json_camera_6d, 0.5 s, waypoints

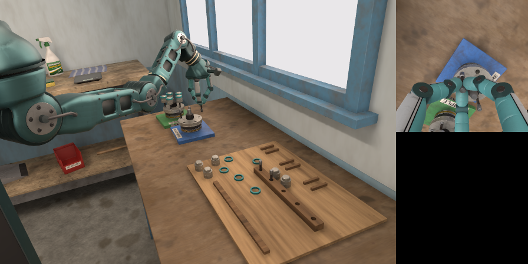R 11 -122 1085, 10 90 42, -93 24 -29, 4, tips 0 -9 152, 10 6 152, -9 5 152. Base. Camera 498, -10 -90 -43
{"arm": {"position": [0.011, -0.122, 1.085], "rotation": [0.359, 0.365, -0.859, -0.928, 0.238, -0.287], "gripper": 0.004, "thumb": [0.000, -0.009, 0.152], "index": [0.010, 0.006, 0.152], "middle": [-0.009, 0.005, 0.152]}, "base": [0.000, 0.000, 0.000]}

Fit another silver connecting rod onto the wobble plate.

{"arm": {"position": [-0.003, -0.113, 1.113], "rotation": [0.385, 0.366, -0.847, -0.918, 0.250, -0.309], "gripper": 0.000, "thumb": [0.000, 0.005, 0.144], "index": [-0.007, -0.004, 0.141], "middle": [0.007, -0.004, 0.141]}, "base": [0.000, 0.000, 0.000]}
